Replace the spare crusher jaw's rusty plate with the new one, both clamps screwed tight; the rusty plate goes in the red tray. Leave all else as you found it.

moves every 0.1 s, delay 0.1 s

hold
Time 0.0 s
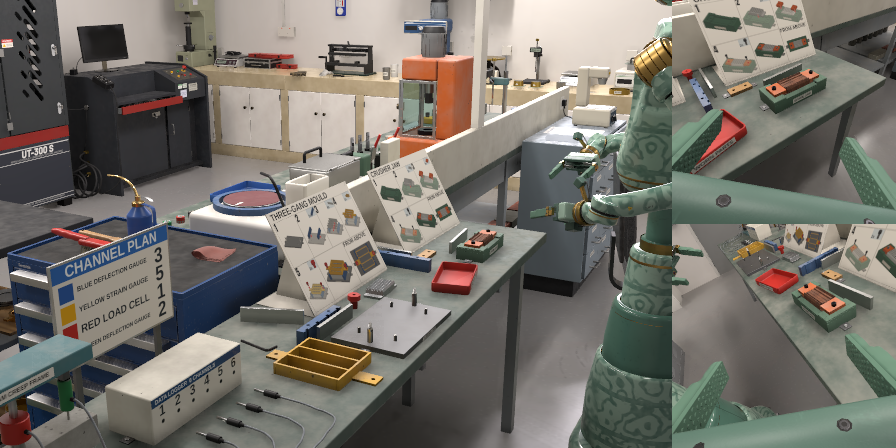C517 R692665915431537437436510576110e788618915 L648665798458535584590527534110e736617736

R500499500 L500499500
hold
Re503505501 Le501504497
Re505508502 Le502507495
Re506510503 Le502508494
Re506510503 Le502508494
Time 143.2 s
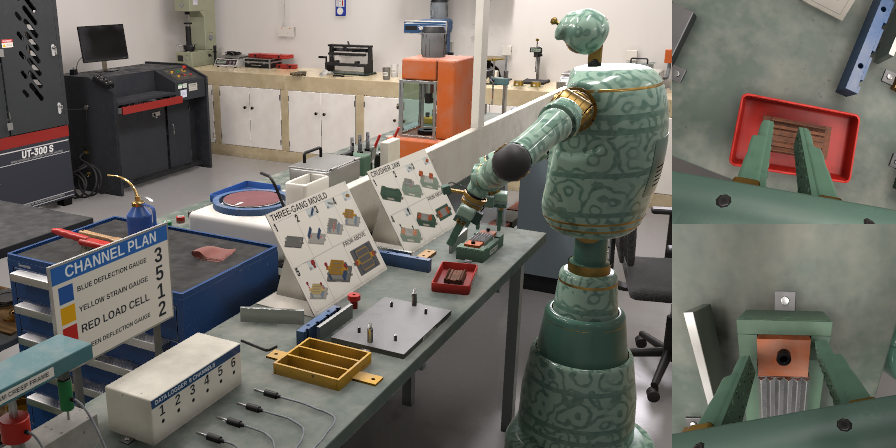C517 R626703894500600500598500478058e682641939 L579684804460591513531500595021e604608729

hold
hold
hold
R500500500500500500460
R500500500500500500460
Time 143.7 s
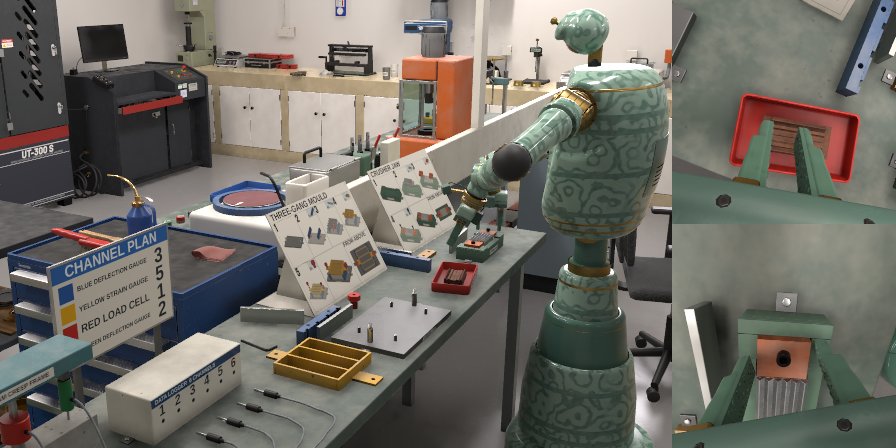C517 R626703894500600500598500479051e682641939 L580684804460591513531500595021e604608729

R500500500500500500460
R501499500500500500480
hold
hold
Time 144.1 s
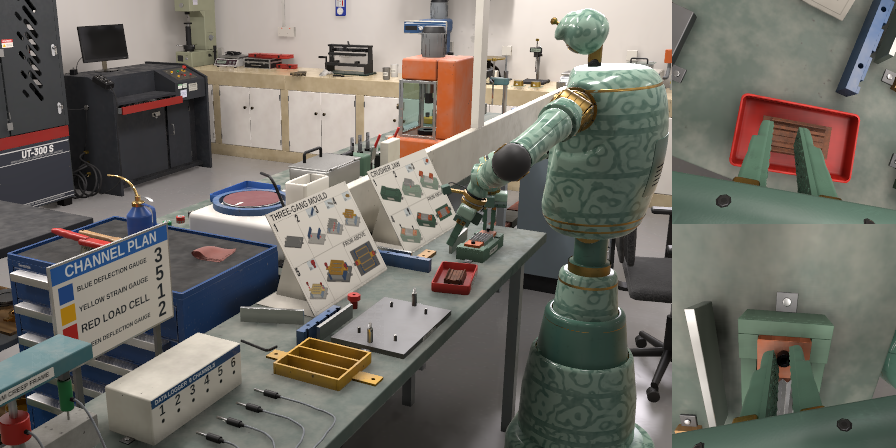C517 R626703894500600500598500479012e682641939 L579684804460591513531500595021e604608729

R501499500500512500500e502504497
R501499500500535500500
R501499500499550500500
R501500500499555500500
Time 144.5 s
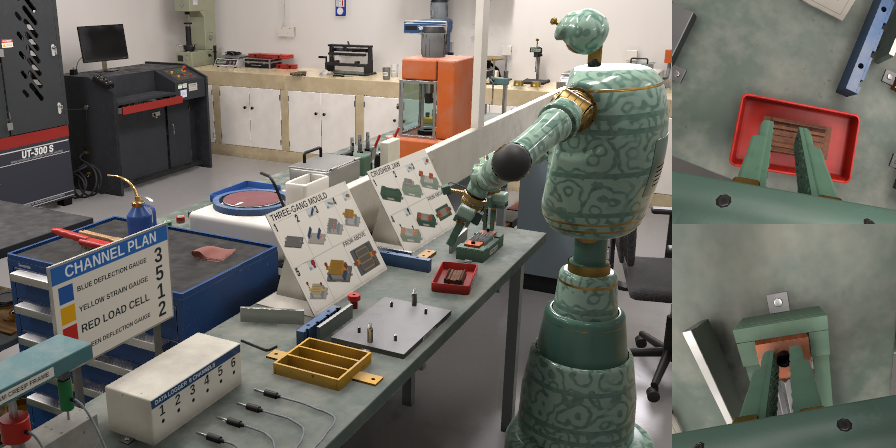C517 R626703894500600500573500431012e683643938 L579684804460591513531500595021e604608729

R501500500500556500500
R501500500500556499500
R501500500499555500500
R501500500499555500500
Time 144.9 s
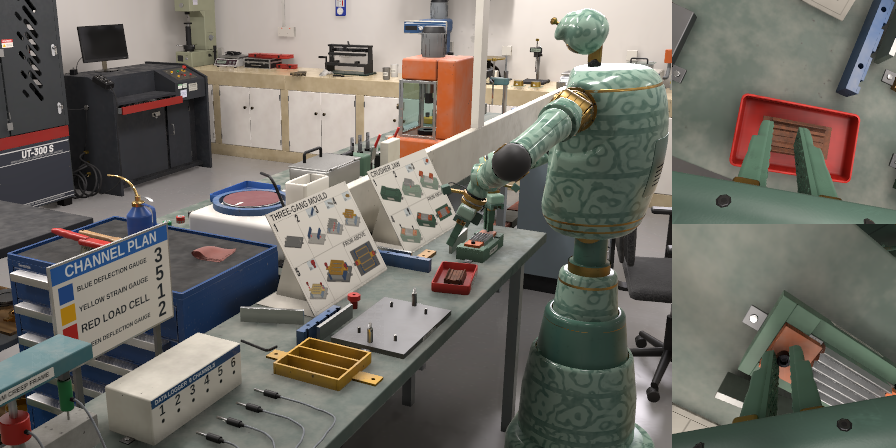C517 R626703894500600500498500400012e685645937 L579684804460591513531500595021e604608729

R501500500500556500500
R501500500500556500500e505508493
R501500500499555500500
R501500500499555500500
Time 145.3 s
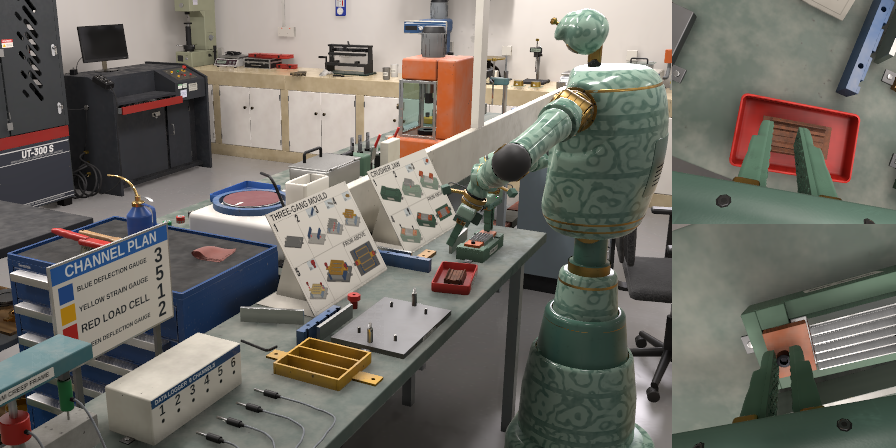C517 R626703894500600500424500435012e687648934 L579684804460591513531500595021e604608729

R501500500500556500500
R501500500500556500500
R501500500500543500500
R501500500500520500500
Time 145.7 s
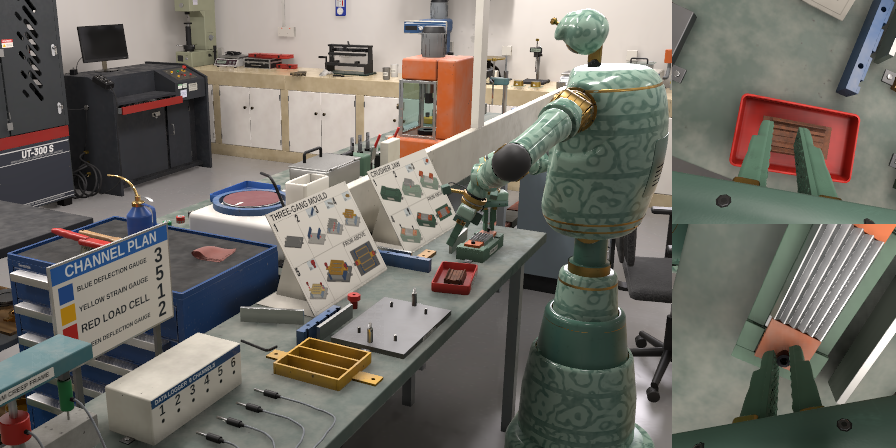C517 R626703894500600500400500495012e688651931 L579684804460591513531500595021e604608729

R501500500500505500500
hold
hold
R501500500500477500510
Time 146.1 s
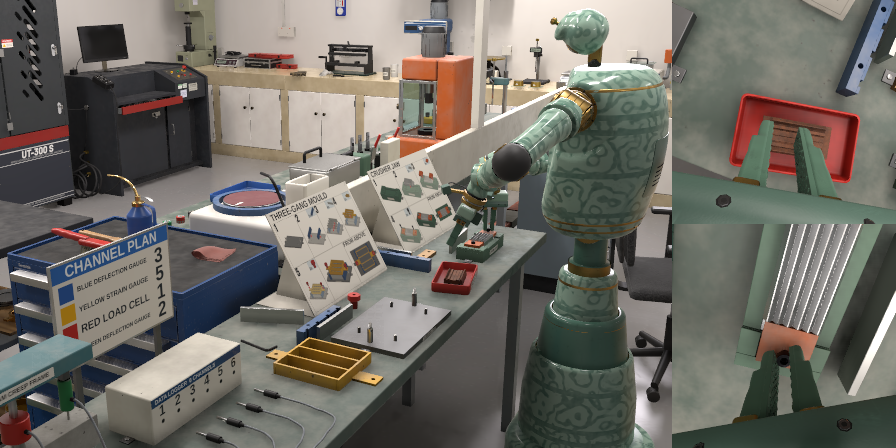C517 R626703894500600500400500500012e688651931 L579684804460591513531500595021e604608729

R501500500500453500509
R500499500500444500500
R500499500500444500500
R500499500500445500500
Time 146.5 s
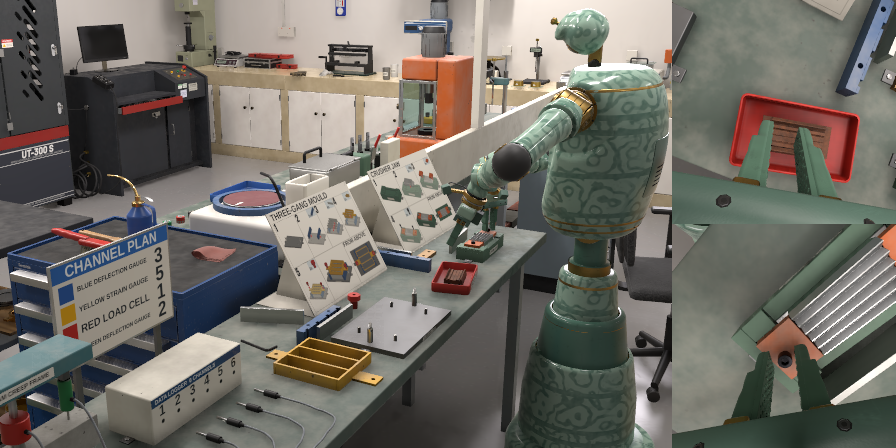C517 R626703894500600500428500431021e686648934 L579684804460591513531500595021e604608729

R500499500500445500500
R500500500501444500500e497496503
R500500500500444500500
R500499500500445500500
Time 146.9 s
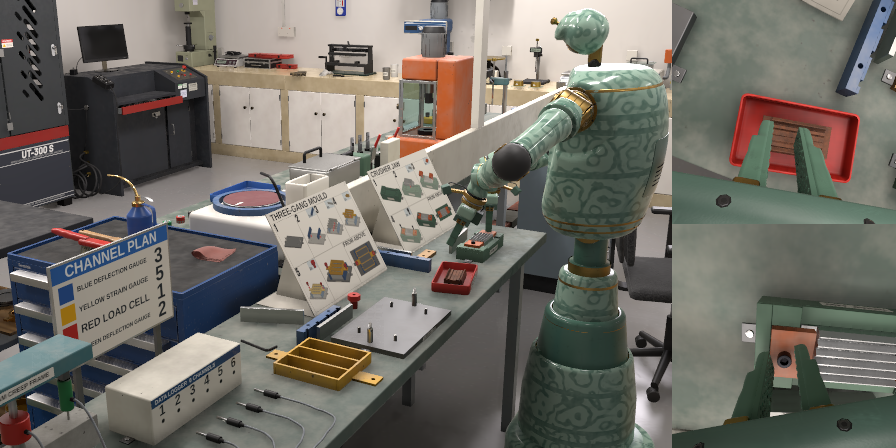C517 R626703894500600500503500400021e685646936 L579684804460591513531500595021e604608729

R500499500500445500500
R500500499500444500500
R500500500501444500500
R501499500501445500500
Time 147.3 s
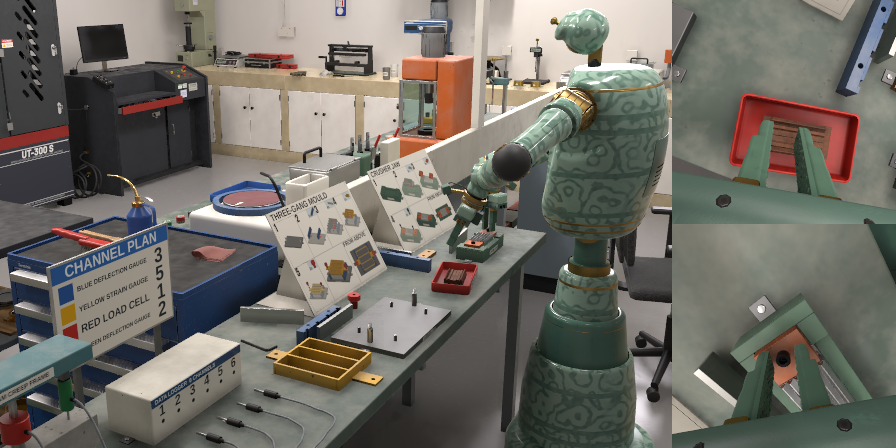C517 R626703894500600500576500435021e683643938 L579684804460591513531500595021e604608729

R501499500500445500500e498497503
R500500500500444500500
R500500500500444500500
R500499501500445500500
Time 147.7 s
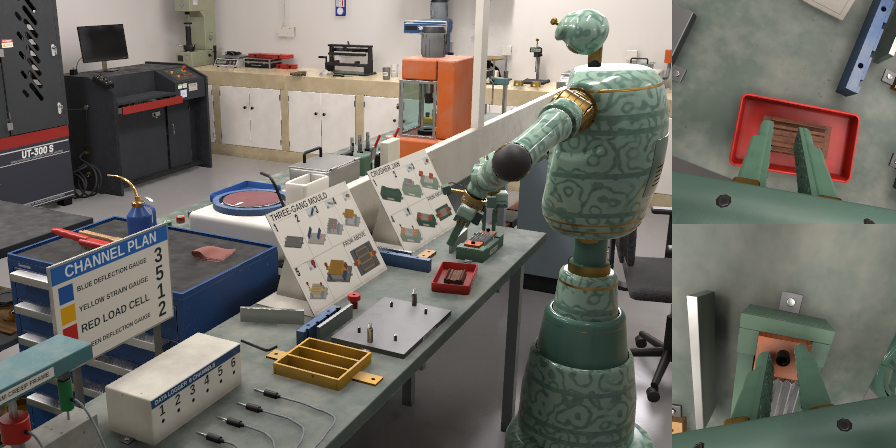C517 R626703894500600500599500513021e682641940 L580684804460591513531500595021e604608729

R500499501500445500500
R501500500500444500500
R500500500500444501500
R500500499500445501500
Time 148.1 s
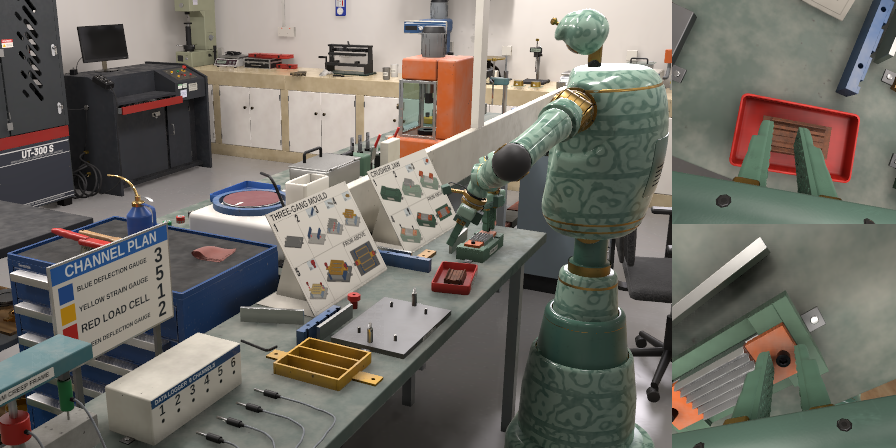C517 R626703894500600500548500588021e680639941 L579684804460591513531500595021e604608729

R500499499500445500500e498498500
R500499500501444500500
R500500500500444500500
R500500500500445500500
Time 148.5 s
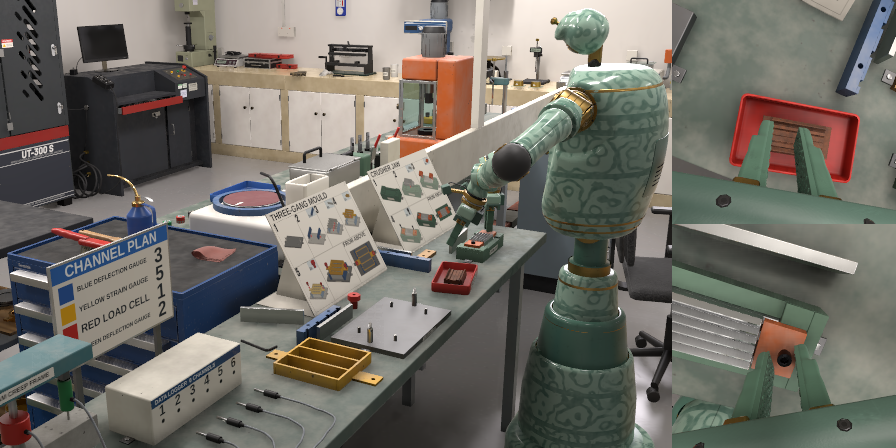C517 R626703894500600500477500597021e679637942 L579684804460591513531500595021e604608729

R500499500500445500500
R500499500500444500500
R500500500500448500500
R501500500500468500500
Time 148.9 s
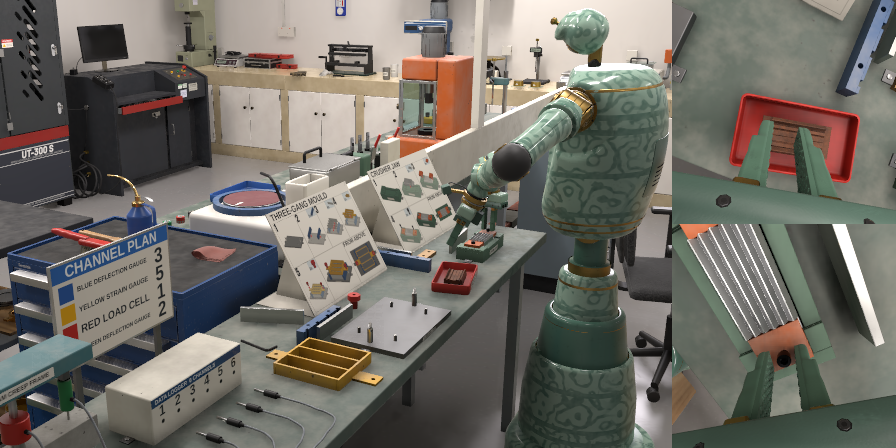C517 R626703894500600500411500545021e678635943 L579684804460591513531500595021e604608729

R500499500500489500500
hold
hold
R501500500500523500479
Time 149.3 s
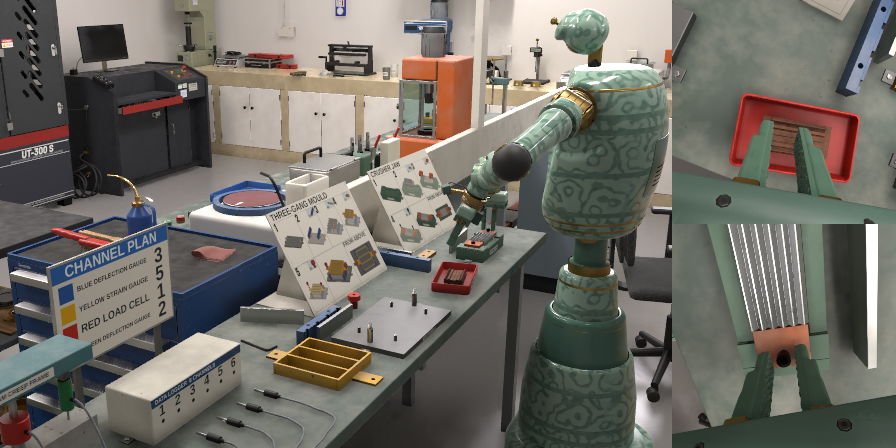C517 R626703894500600500411500545021e677635943 L579684804460591513531500595021e604608729

R501500500500546500500e505506498
R500500500500555501500
R501500500500556501500
R501500500499556500500
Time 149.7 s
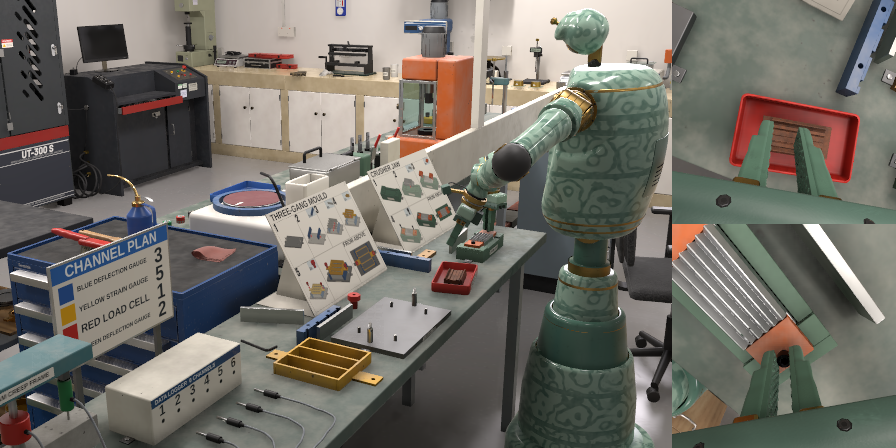C517 R626703894500600500462500592012e679637942 L580684804460591513531500595021e604608729

R501500500499556500500
R501500500500556500500
R501500500500555500500
R501500500500555499500
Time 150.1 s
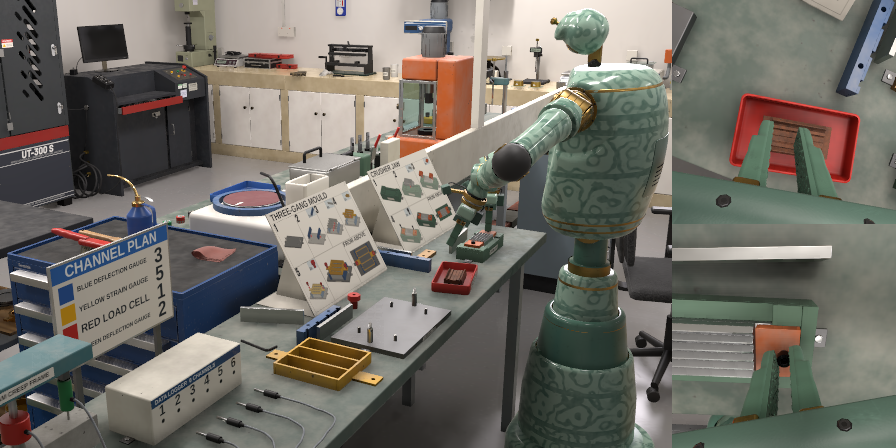C517 R626703894500600500552500585012e680638941 L579684804460591513531500595021e604608729

R501500500499555499500
R501500500499556500500e505507496
R501500500500556500500
R501500500500555500500
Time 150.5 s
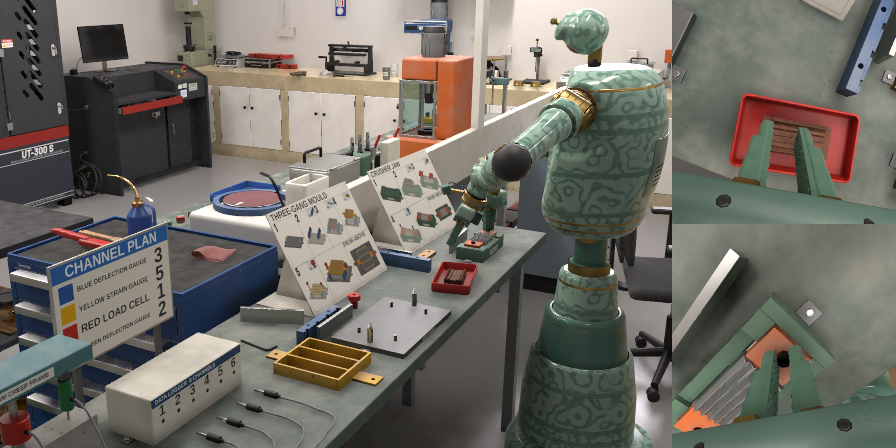C517 R626703894500600500598500518012e682641940 L579684804460591513531500595021e604608729

R501500500500555500500
R501500500500556500500
R501500500499556500500
R501500500499556500500
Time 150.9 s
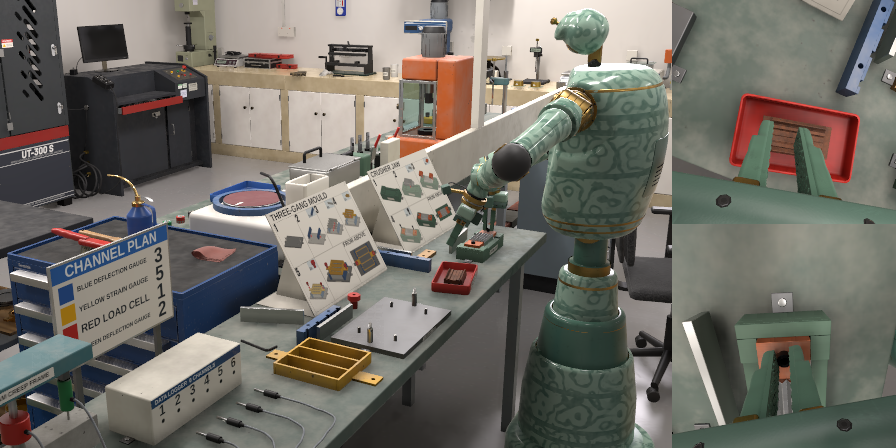C517 R626703894500600500585500448012e683643939 L579684804460591513531500595021e604608729

R501500500500555500500
R501500500500555499500e504507494
R501500500499556500500
R501500500499556500500
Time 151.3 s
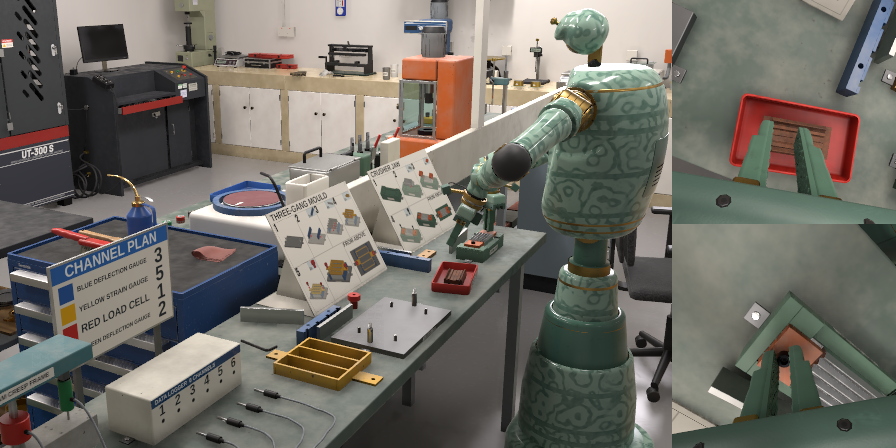C517 R626703894500600500508500400012e685645937 L579684804460591513531500595021e604608729

R501500500499555500500
R501500500500555500500
R501500500500556500500
R501500500499556500500
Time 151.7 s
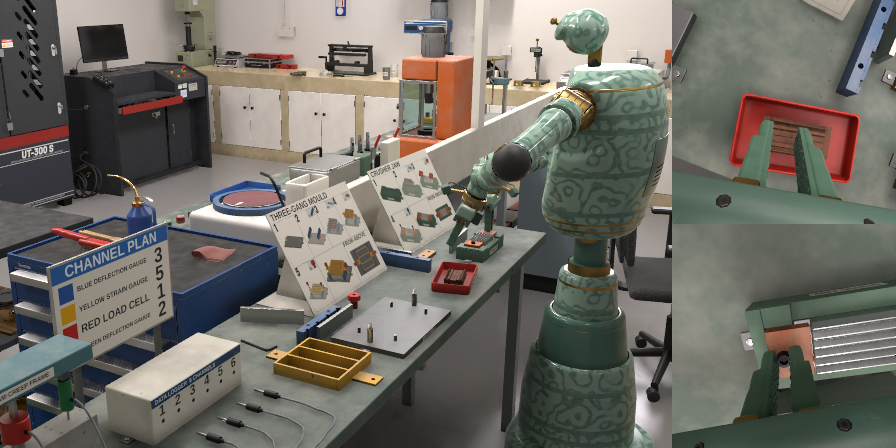C517 R626703894500600500439500421012e686648934 L579684804460591513531500595021e604608729

R501500500499555500500
R501500500500555500500
R501500500500552500500
R501500500500533500500
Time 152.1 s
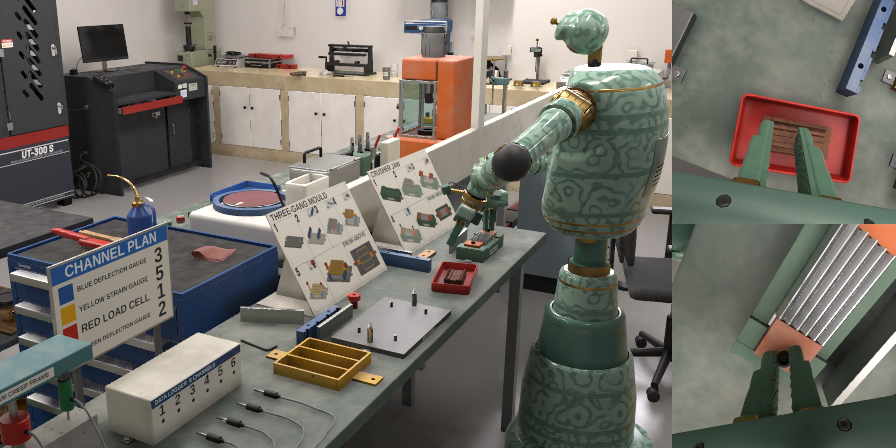C517 R626704894500600500400500496012e688650932 L579684804460591513531500595021e604608729

hold
hold
hold
R501500500500477500510
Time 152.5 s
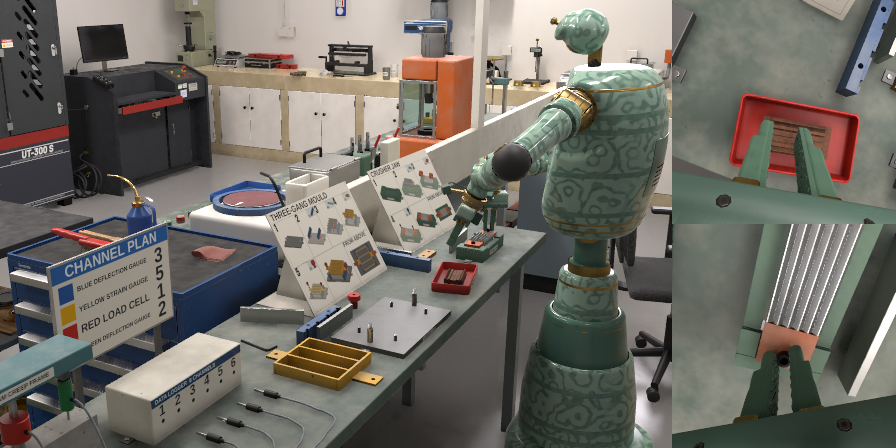C517 R626704894500600500400500500012e688651931 L579684804460591513531500595021e604608729

R501500500500453500509
R501500500500444500500e497495505
R500499500500444500500
R500499500500444499500
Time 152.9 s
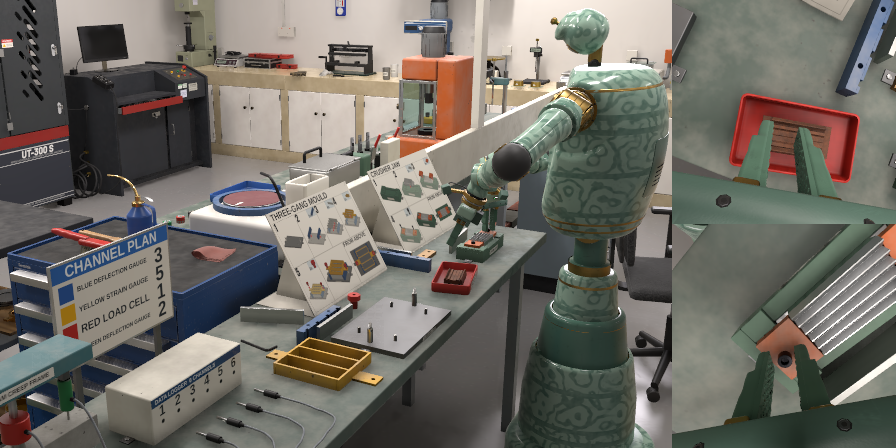C517 R626704894500600500427500431021e687648934 L579684804460591513531500595021e604608729

R500499500500444500500
R500500500500445500500
R500499500500445500500
R500500500501444500500
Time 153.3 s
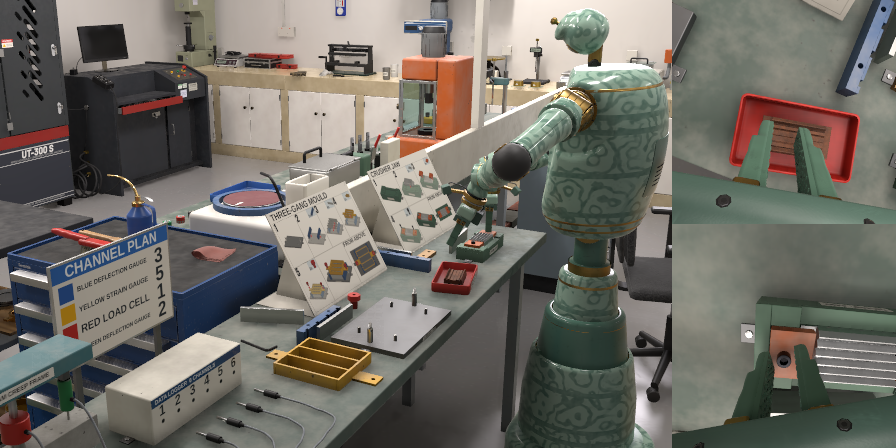C517 R626704894500600500502500400021e685645936 L580684804460591513531500595021e604608729

R500500500500444500500
R500499500500445500500
R500499500500445500500e498497503
R501500500500444500500
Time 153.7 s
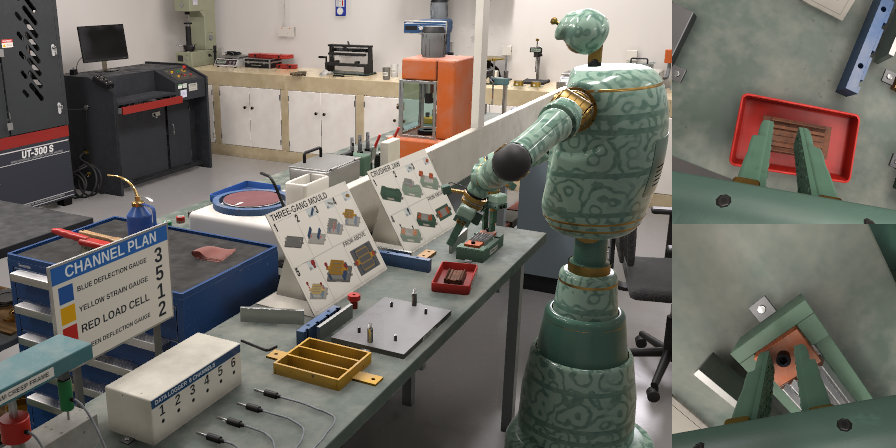C517 R626704894500600500576500435021e683643938 L580684804460591513531500595021e604608729

R501500500500444500500
R500499500501445501500
R500499500500445501500
R500500500500444500500
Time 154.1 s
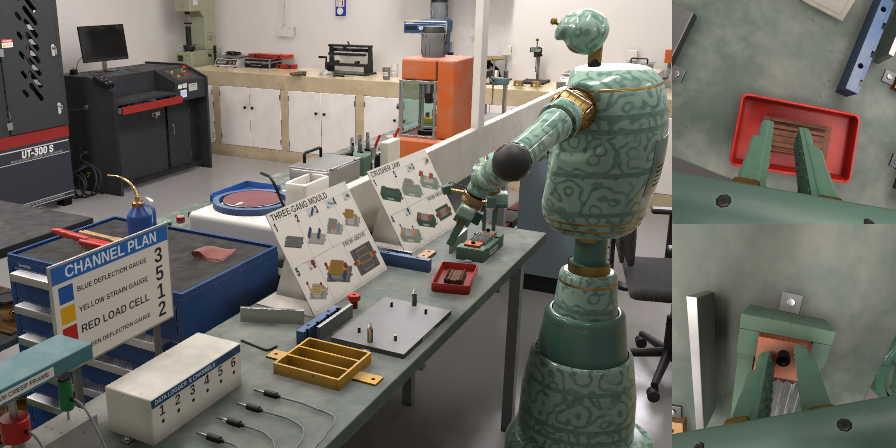C517 R626704894500600500599500513021e682641940 L579684804460591513531500595021e604608729

R500500500501444500500
R500500500501445500500
R500499500500445500500e499497502
R500499500500444500500
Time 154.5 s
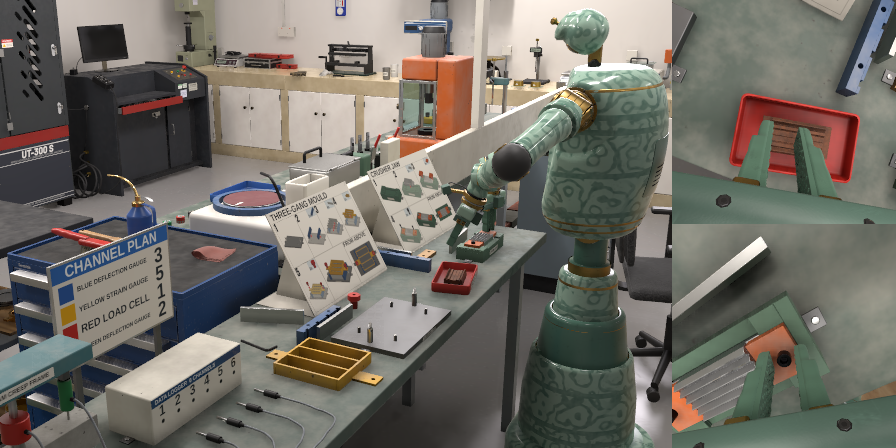C517 R626704894500600500557500582021e680639941 L579684804460591513531500595021e604608729

R501499500500444500500
R500500500500445500500
R500500500500445500500
R500499500500444500500
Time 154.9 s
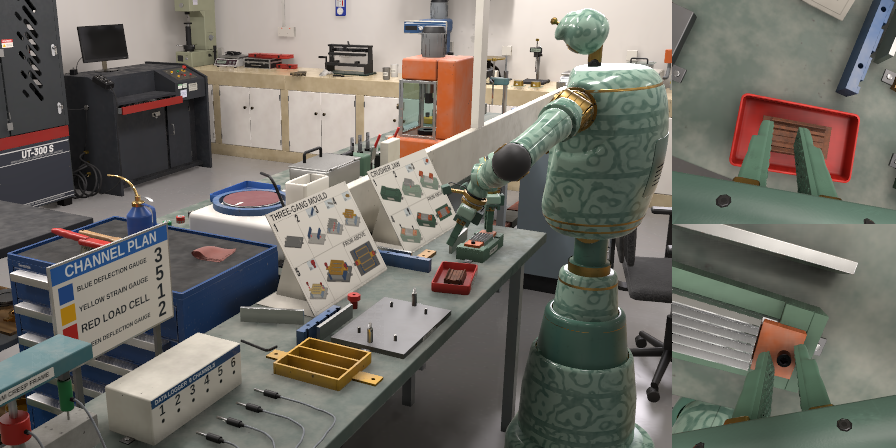C517 R626704894500600500477500597021e679637942 L579684804460591513531500595021e604608729

R500499500500444500500
R500500500500445500500e499498501
R501500500500448500500
R500499499500468500500
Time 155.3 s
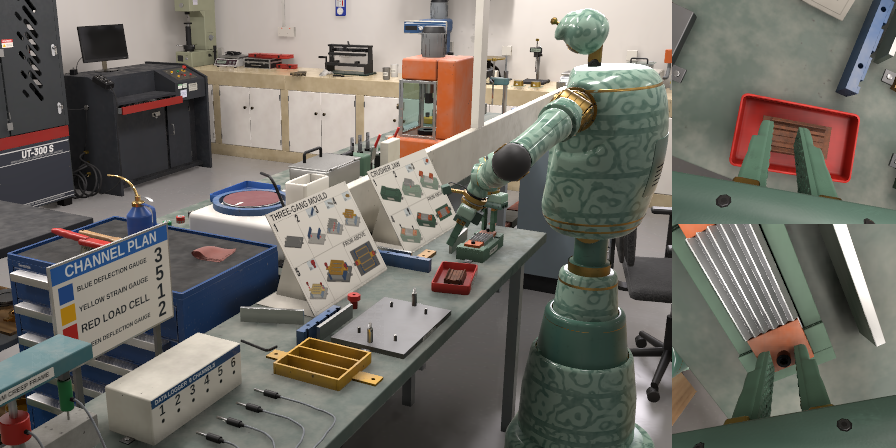C517 R626704894500600500413500550021e678635943 L579684804460591513531500595021e604608729

R500499500500489500500
hold
R500500500500500500500
hold
R500500500500504500479
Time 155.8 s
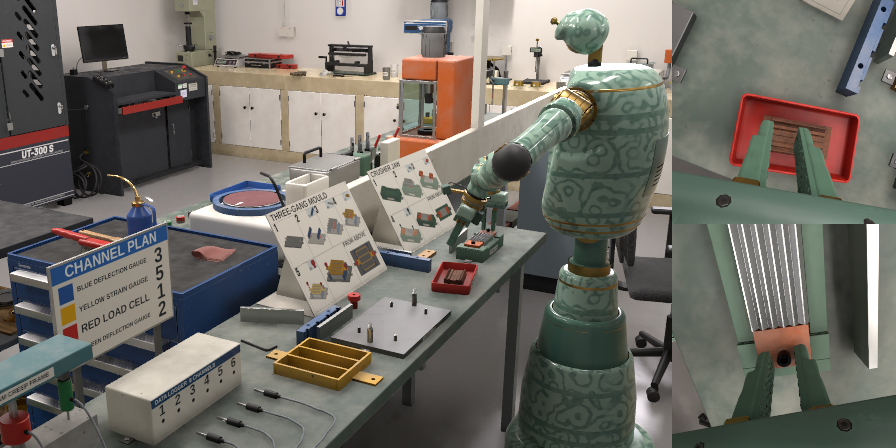C517 R626704894500600500409500541021e678635943 L580684804460591513531500595021e604608729

R501500500500523500500
R501500500500544500500
R501500500500554500500
R501500500500556500500
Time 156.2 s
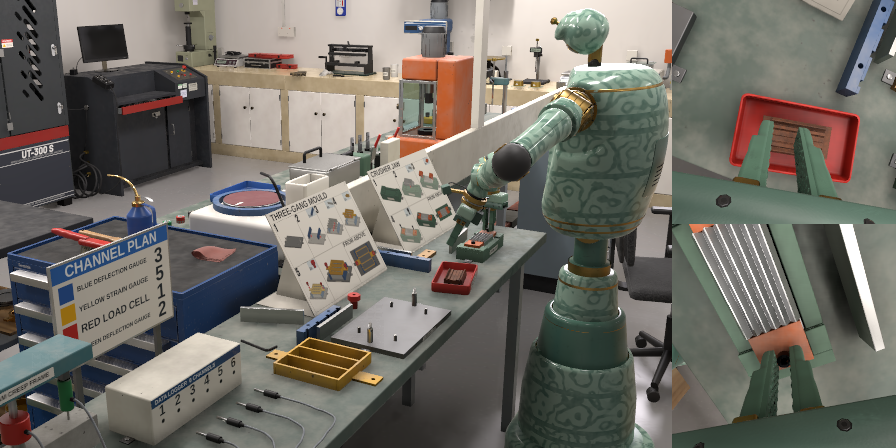C517 R626704894500600500435500576012e678636942 L579684804460591513531500595021e604608729

R501499500500556500500
R501499500500555500500e505507497
R501499500500555500500
R501499500500556500500
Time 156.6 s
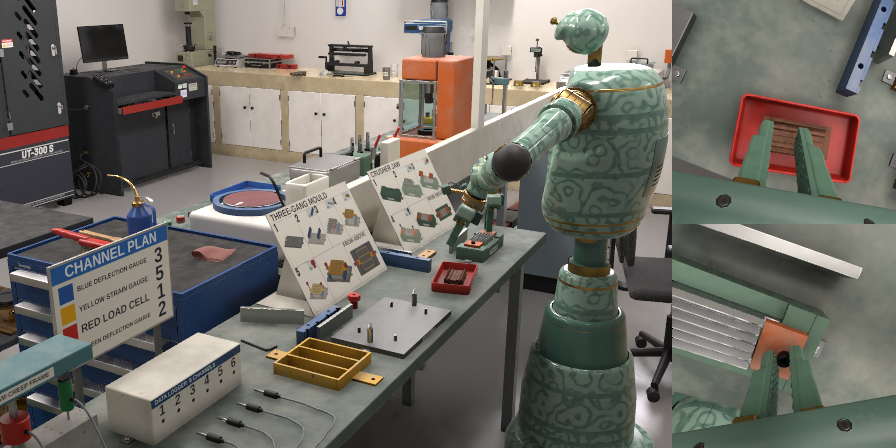C517 R626704894500600500513500599012e680638941 L579684804460591513531500595021e604608729

R501500499500556500500
R501500499500555500500
R501500499499555500500
R501500499499555500500
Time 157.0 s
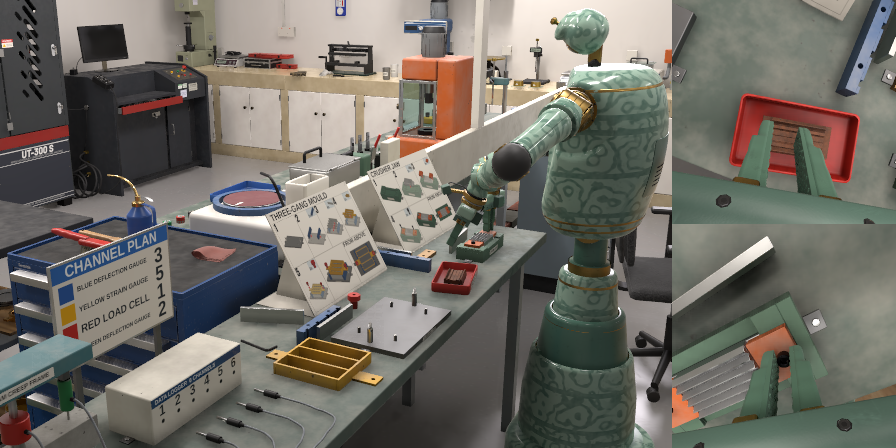C517 R626704894500600500588500548012e681640940 L579684804460591513531500595021e604608729

R501500499500556500500
R501500499500556500500e505507495
R501500499499555500500
R501500499499555500500
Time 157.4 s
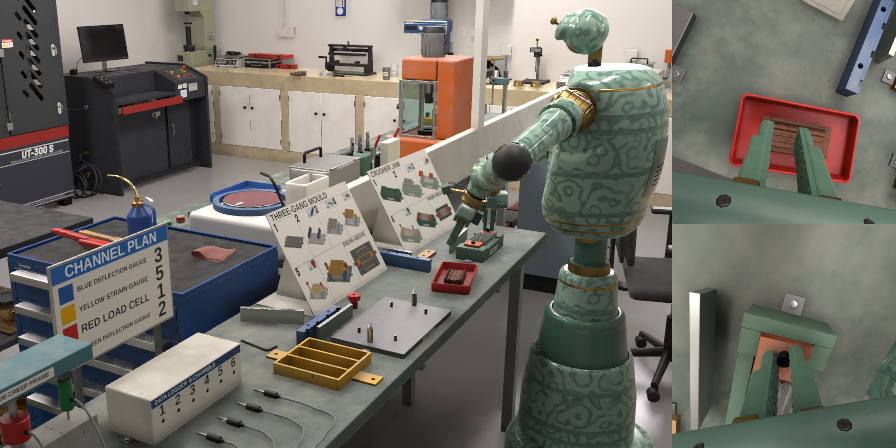C517 R626704894500600500597500477012e683642939 L579684804460591513531500595021e604608729

R501500499499556500500
R500500499500556500500
R500500500500555500500
R500500500499555500500
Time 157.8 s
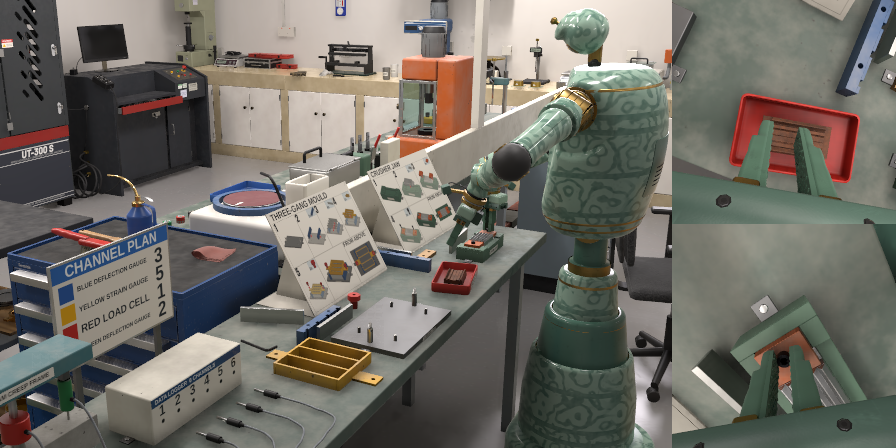C517 R626704894500600500548500412012e684644937 L580684804460591513531500595021e604608729

R500500500499556500500
R500500500500556500500
R500500500500556500500e506508493
R500500500500555501500
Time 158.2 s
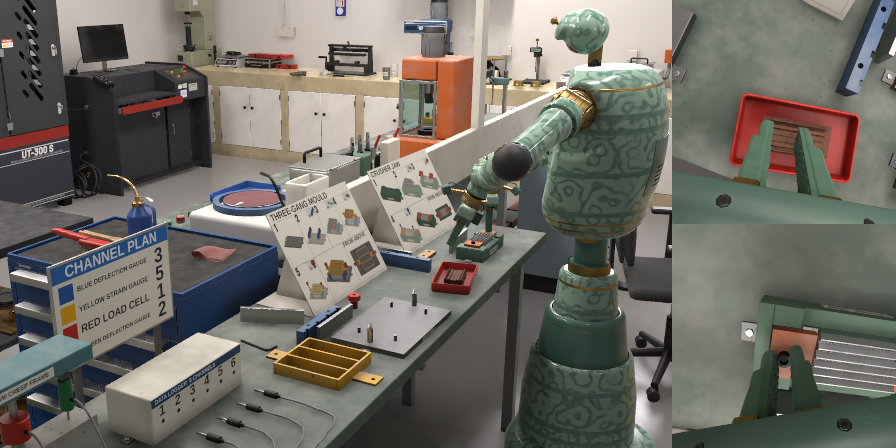C517 R626704894501600500467500406012e686647935 L580684804460591513531500595021e605608729

R501500500500555501500
R501500500500556500500
R501500500499556500500
R501500500499552500500
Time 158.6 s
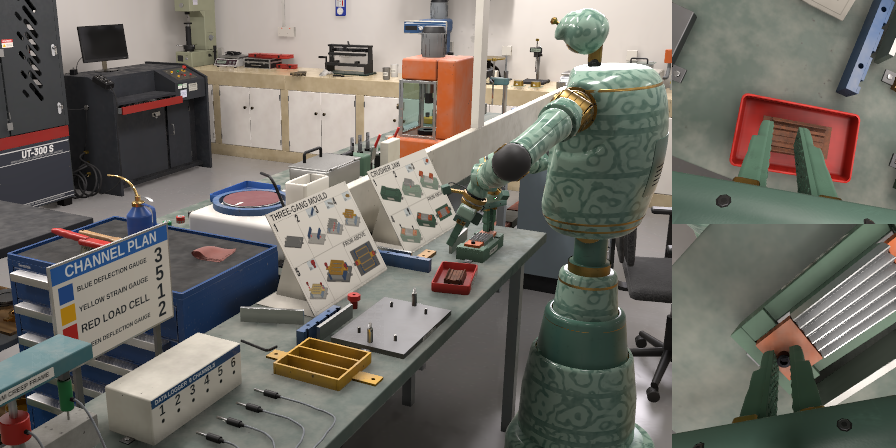C517 R626704894500600500408500462012e688650932 L579684804460591513531500595021e604608729

R501500500500532500500
R501500500500511500500
hold
hold
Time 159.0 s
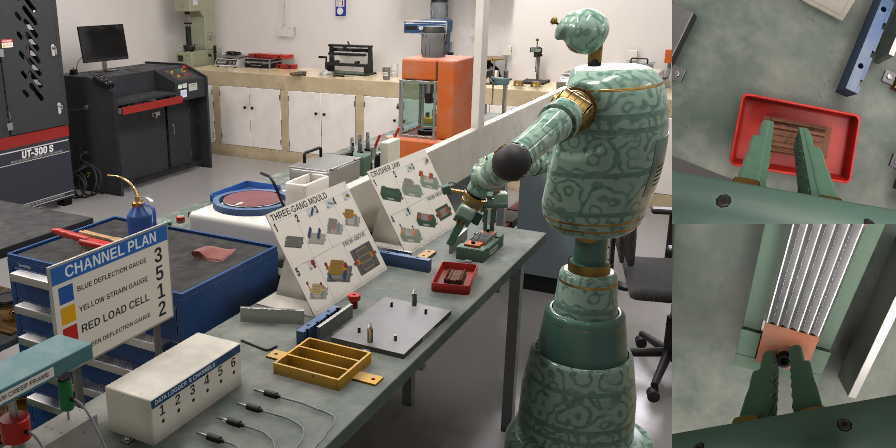C517 R626704894500600500400500500012e688651931 L579684804460591513531500595021e604608729

R501500500500477500510
R501500500500453500509
R500499501500445500500
R500499500500444500500
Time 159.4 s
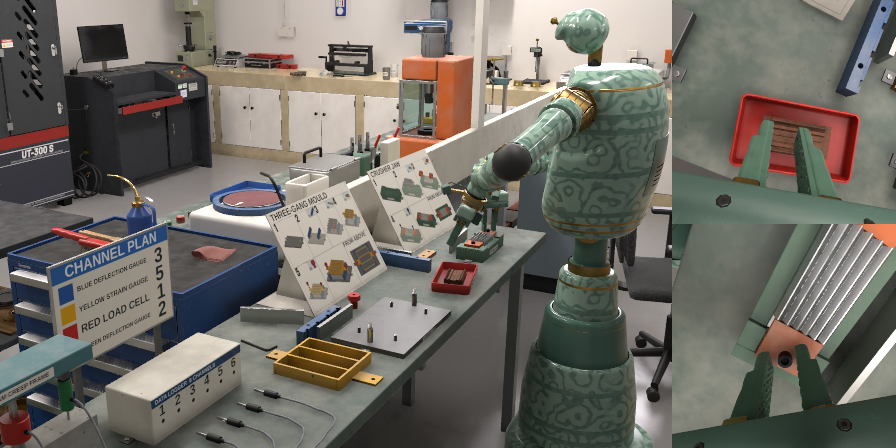C517 R626704894500600500410500457021e687649933 L580684804460591513531500595021e604608729

R500500500500444500500
R500499500500444500500
R500499500500445500500
R500499500500445500500
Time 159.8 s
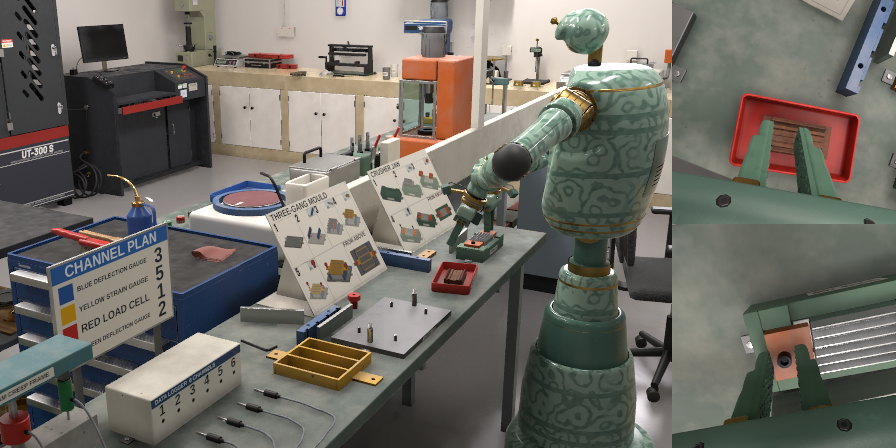C517 R626704894500600500472500404021e685646936 L580684804460591513531500595021e604608729

R500500500500444500500
R500500500500444500500e498497503
R500500500500445500500
R500499500500445500500
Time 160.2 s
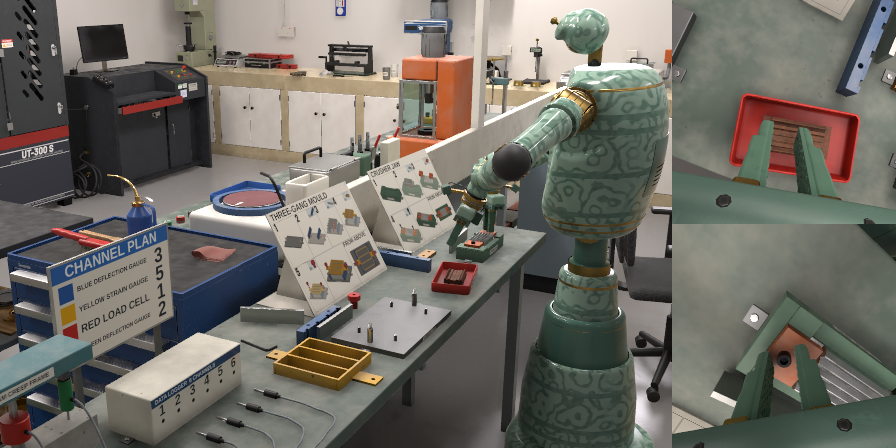C517 R626704894500600500552499415021e684644938 L580684804460591513531500595021e604608729

R500499500500444501500
R501500500500444501500
R501500500501445500500
R500499500501445500500
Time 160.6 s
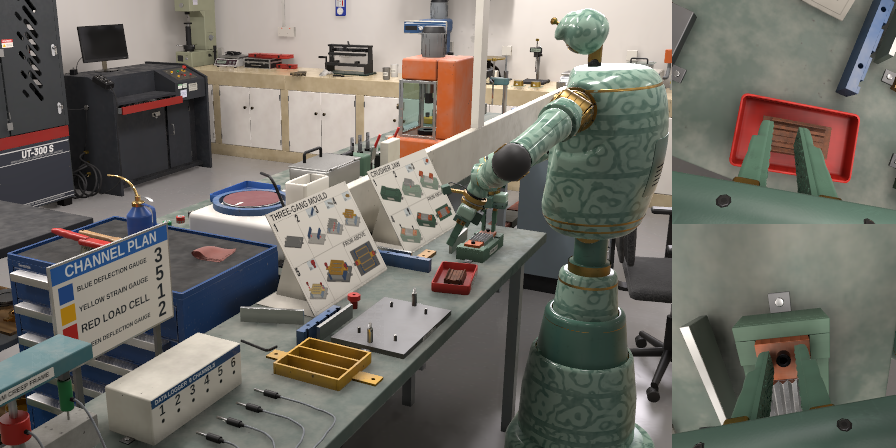C517 R626704894500600500598500482021e682641940 L579684804460591513531500595021e604608729

R499499500500444500500
R500500500500444500500e499497502
R501500500500445500500
R501499500500445500500
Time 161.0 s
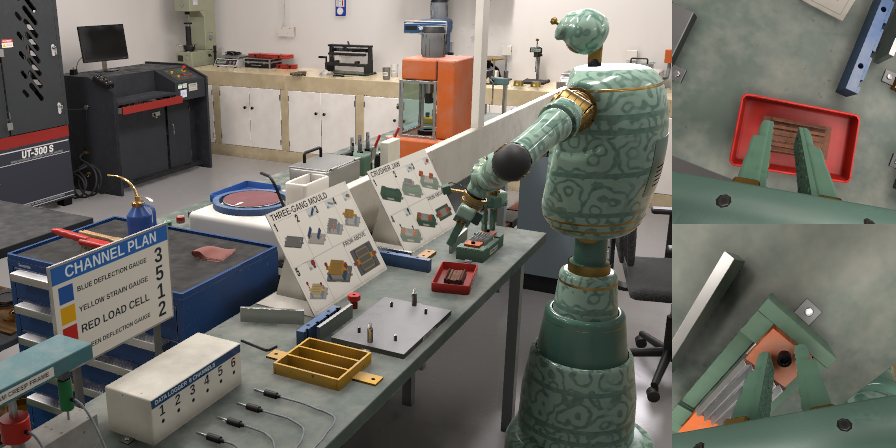C517 R626704894500600500580500561021e681639941 L579684804460591513531500595021e604608729

R500499500500444500500
R500500500500444500500
R500500499500445500500
R500499500500445501500
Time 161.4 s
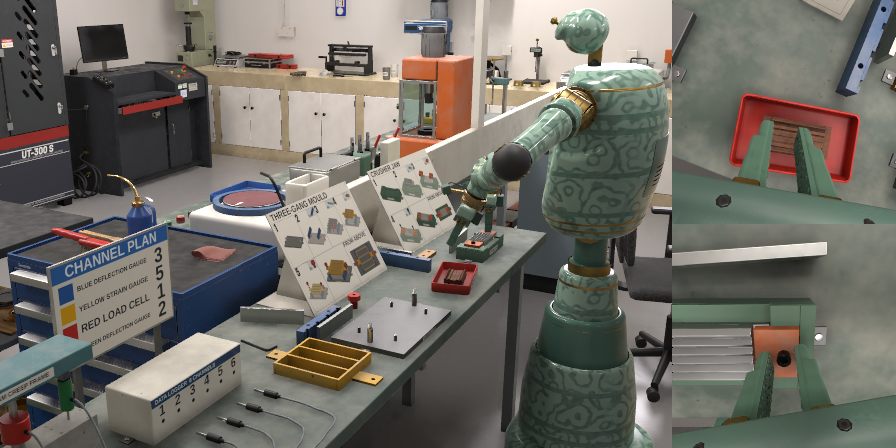C517 R626704894500600500498500600021e679637942 L579684804460591513531500595021e604608729

R500499500500444501500
R500499500500444500500e499498501
R501500500500444500500
R501500500500448500500
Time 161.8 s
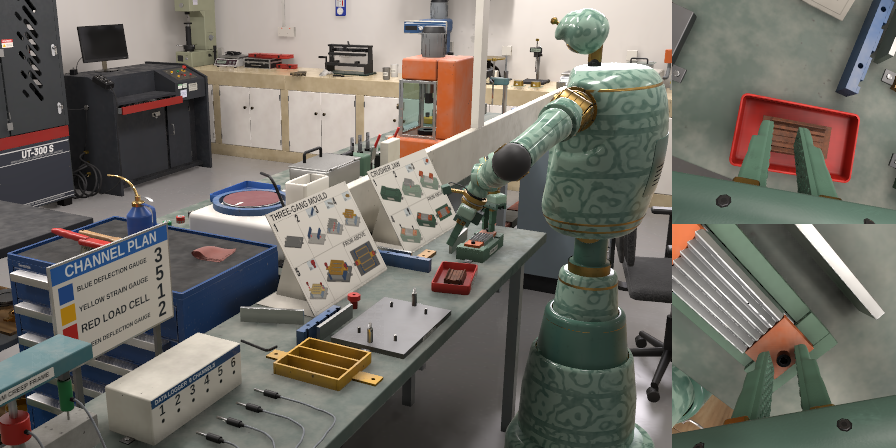C517 R626704894500600500431500573021e678636943 L579684804460591513531500595021e604608729

R500500500500468500500
R500500499500489500500
hold
R500499500
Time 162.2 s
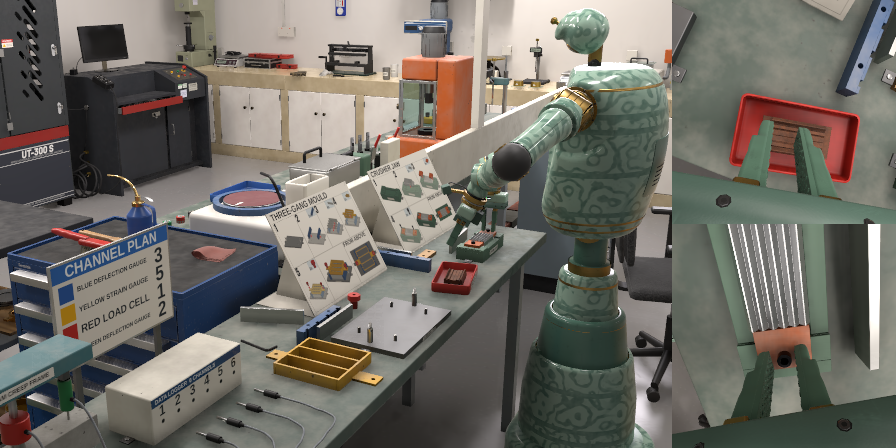C517 R626704894500600500409500541021e678635943 L579684804460591513531500595021e604608729

hold
hold
R500500500500523500479
R500500500500546500500
R501500500500555500500
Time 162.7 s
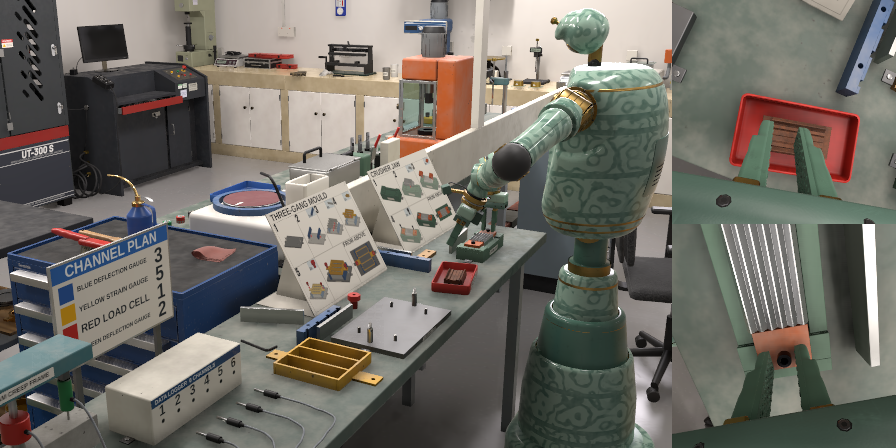C517 R626704894500600500421500561012e678635943 L579684804460591513531500595021e604608729

R501500500500556500500
R501500500500556500500
R501500500499556500500
R501500500499555500500e505507497
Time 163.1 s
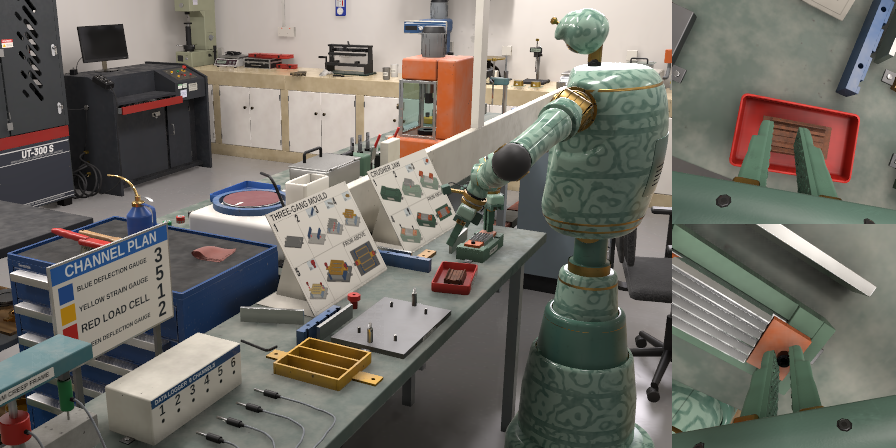C517 R626704894500600500503500600012e679637942 L579684804460591513531500595021e604608729

R501500500500555500500
R501500500500555500500
R501500500500556500500
R501500499499556500500
